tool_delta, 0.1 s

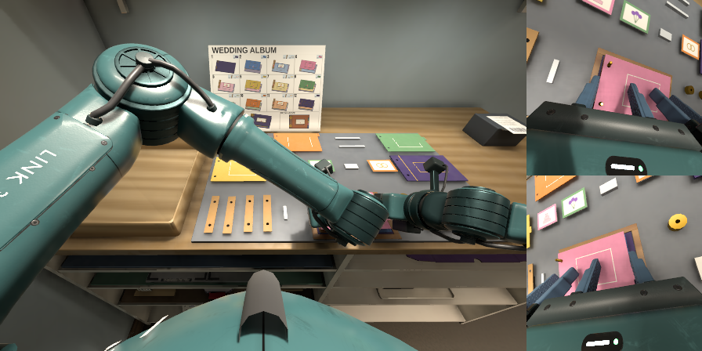R 267 396 306, -14 75 64, 98 18 0, 51. L 154 394 300, 12 75 65, 98 -18 3, 51. Base. Head 0 44. Camera 439, 0 69 72, 100 0 0

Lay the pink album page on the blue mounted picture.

R497499503503500500499 L497499502498500499499 B500500500 E499500
